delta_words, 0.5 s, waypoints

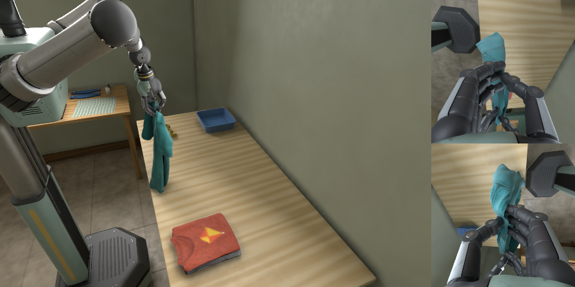R -244 475 926, 11 99 9, -93 13 -33, 1, tips 0 -6 142, 23 8 144, 0 12 147, -23 7 145. L -289 476 1052, 15 99 -1, 93 -14 34, 0, tips 0 5 143, 23 -5 144, 0 -12 147, -23 -4 144. Base. Camera 897, 0 57 82, 100 0 0

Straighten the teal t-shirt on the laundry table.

R right 128 down 134 away 46 tipnear 1 tipleft 2 close 1t500507497i500499500m500492497r500498499 L right 126 down 135 away 47 tipnear 1 tipleft 2 open 1t500492496i500500500m500510496r500501500 B500500500
